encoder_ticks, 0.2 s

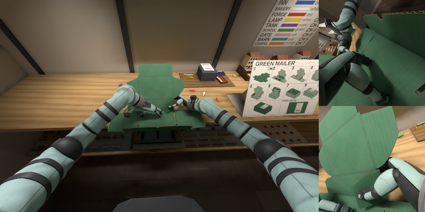R joints 47 40 -42 74 117 -31 35, 612 -88 895, -5 95 -30, 99 1 -14, 50, tips 13 5 105, 18 69 106, 3 68 106. L joints 56 22 -34 77 94 -87 -26, 545 17 862, 15 -2 -99, 1 100 -2, 81, tips 13 10 102, 18 -89 104, 3 -89 105. Torso joints 238. Base. Head -3 39. Camera 145 -5 1363, 69 -4 -73, -5 -100 1
2586,2506,1575,2895,3385,1692,2445,50,13,5,105,18,69,106,3,68,106,2685,2303,1661,2927,3118,1059,1753,81,13,10,102,18,-89,104,3,-89,105,238,0,0,2048,2014,2491

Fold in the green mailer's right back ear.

2588,2505,1573,2893,3380,1696,2448,42,13,2,105,18,57,106,3,58,106,2681,2299,1658,2914,3112,1063,1745,71,16,6,103,18,-90,104,4,-86,107,237,0,0,2048,2015,2491
